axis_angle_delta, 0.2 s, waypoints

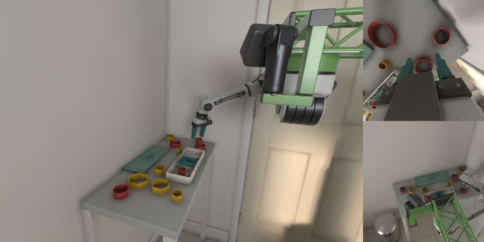R 732 -386 74, 15 -11 -98, -57 -82 0, 59. Camera 509 640 434, 30 -92 -25, -95 -32 4

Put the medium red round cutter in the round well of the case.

position: 0.2 -5.0 -0.4; rotation: -0.13 -0.15 -0.98 5.8
